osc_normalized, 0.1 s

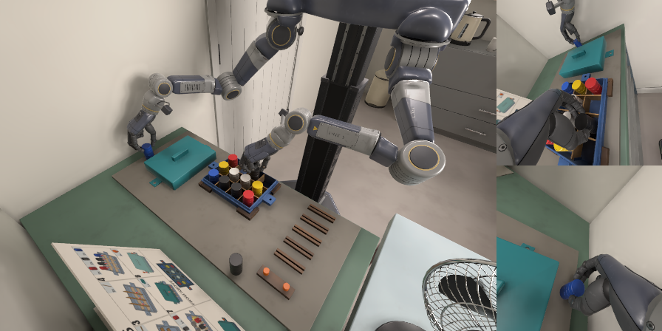R 572 -461 72, 0 0 -100, 97 -25 0, 30, tips 15 23 124, 24 67 126, 7 69 126, -10 41 66, -22 39 59. L 413 -62 81, 0 0 -100, -61 79 0, 27, tips 15 -24 124, 24 -67 125, 7 -66 125, -10 -43 56, -22 -42 51. Base. Camera 888 269 656, -57 -43 -70, -62 79 2

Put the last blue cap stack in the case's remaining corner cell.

[0.000, 0.000, 0.000, 0.000, 0.000, 0.000, 0.76, 0.007, 0.065, -0.029, -0.003, -0.034, -0.010, -0.001, -0.029, -0.014, 0.000, 0.000, -0.006, 0.000, 0.000, -0.006, 0.002, -0.001, -0.009, 0.000, 0.000, 0.000, 0.74, 0.000, 0.000, 0.000, 0.000, 0.000, 0.000, 0.000, 0.000, 0.000, 0.000, 0.000, 0.000, 0.000, 0.000, 0.000, 0.000, 0.000, 0.000]
